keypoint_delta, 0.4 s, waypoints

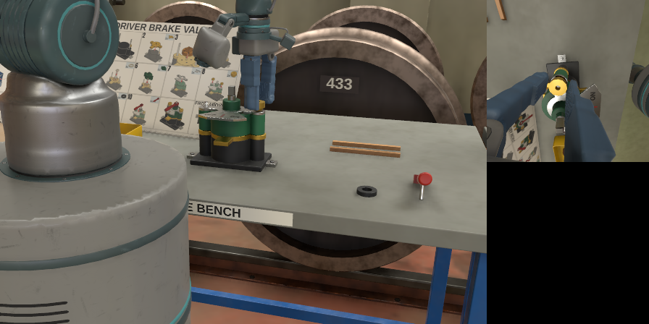R 23 262 1105, 0 100 0, -60 1 -80, 35. Camera 1251, 0 33 94, 100 -1 0

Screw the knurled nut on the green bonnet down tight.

R516500498450500508551500492
